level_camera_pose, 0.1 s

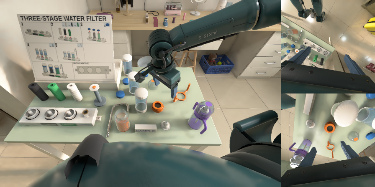R 98 370 340, 22 97 13, -62 4 78, 80. L -405 100 95, 0 100 0, -95 0 -32, 110. Base. Head -19 50. Camera 518, 0 76 65, 100 0 0
R525592335522597513438504578080 L399525274500600500405500468110 B500500500 E500500

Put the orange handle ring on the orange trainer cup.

R535599340510599505435503576080
